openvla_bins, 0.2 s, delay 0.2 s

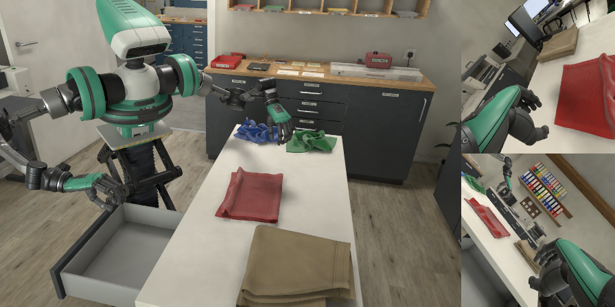R -331 142 964, 61 76 22, 79 -59 -15, 30, tips 15 24 124, 21 70 126, 4 69 125, -12 70 121, -28 72 109. L 178 -55 1320, 1 90 43, -47 -38 80, 40, tips 15 -19 124, 21 -74 125, 4 -75 125, -12 -75 121, -27 -77 109. Base. Camera 1520, 2 -88 -47

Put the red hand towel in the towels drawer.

156 141 133 136 162 118 80 128 128 128 128 128 128 128 128 128 128 128 128 128 128 128 128 128 128 128 128 128 106 128 128 128 128 128 128 128 128 128 128 128 128 128 128 128 128 128 128
